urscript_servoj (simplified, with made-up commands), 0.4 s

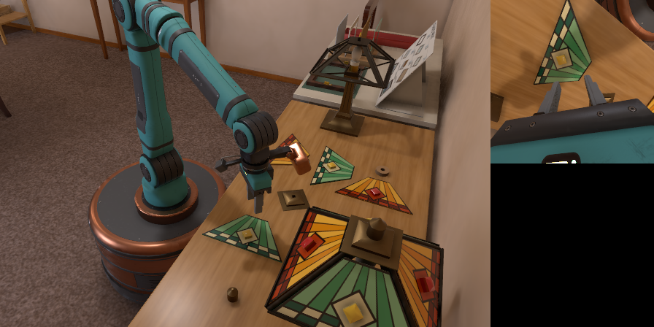R joints 7 -3 116 1 67 -69, 596 -68 106, 1 1 -100, -88 47 -1, 45. Base. Camera 1061 -620 809, -53 58 -62, 74 68 1
servoj([0.1295, -0.0606, 2.0184, 0.0090, 1.1680, -1.2112])
rq_move(150)
set_base([0.000, 0.000, 0.0000])

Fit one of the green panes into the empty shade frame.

servoj([0.1899, 0.0045, 2.0729, -0.0022, 1.0569, -1.3085])
set_base([0.000, 0.000, 0.0001])
